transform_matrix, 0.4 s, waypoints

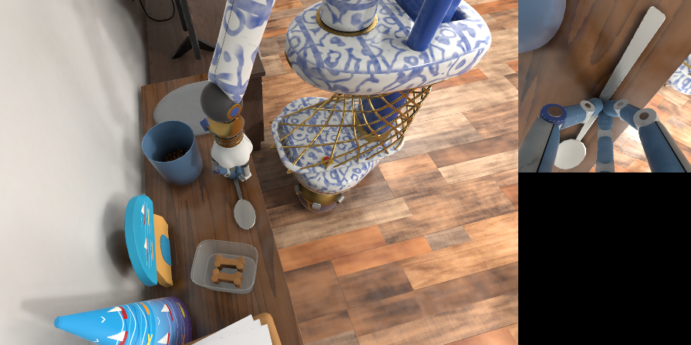R 433 294 16, 0 -1 -100, -100 0 0, 0, tips 0 -11 145, 4 4 146, -6 4 146. Camera 441 669 633, -9 -50 -86, -97 24 -4
matrix: 0.001 -1.000 -0.001 0.433 -1.000 -0.001 -0.007 0.294 0.007 0.001 -1.000 0.016; gripper: 0.000; thumb: 0.000 -0.011 0.145; index: 0.004 0.004 0.146; middle: -0.006 0.004 0.146

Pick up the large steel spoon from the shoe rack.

matrix: -0.025 -1.000 -0.002 0.431 -1.000 0.025 -0.008 0.294 0.008 0.002 -1.000 0.021; gripper: 0.037; thumb: 0.000 0.015 0.127; index: -0.029 -0.017 0.112; middle: 0.027 -0.016 0.113
